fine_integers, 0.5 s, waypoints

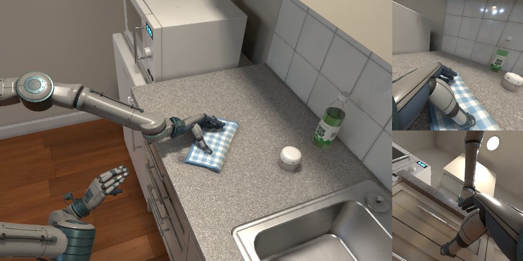R 504 -10 27, 97 5 -23, 23 1 97, 93, tips 15 -10 122, 21 103 119, 4 105 122, -12 105 119, -28 102 98. L 814 -100 176, 56 -59 -58, -79 -58 -18, 93, tips 15 12 121, 21 -103 119, 4 -105 123, -12 -105 120, -26 -94 102. Camera 319 -686 944, 41 58 -70, 85 -51 7
50398,-953,2677,13513,14140,11305,9310,1502,-1009,12194,2125,10343,11904,367,10548,12247,-1244,10541,11944,-2834,10153,9840,81368,-9980,17604,22384,-12704,12780,9310,1518,1206,12140,2127,-10343,11905,398,-10496,12289,-1245,-10459,11997,-2587,-9419,10177

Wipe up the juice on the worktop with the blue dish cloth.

50491,-904,2613,13514,14151,11293,9310,1481,-970,12204,2128,10337,11907,371,10550,12244,-1256,10535,11947,-2838,10148,9843,77335,-2293,17197,22122,-12980,12669,9310,1131,1083,12135,2128,-10339,11906,398,-10490,12291,-1334,-10563,11978,-3011,-9412,10122
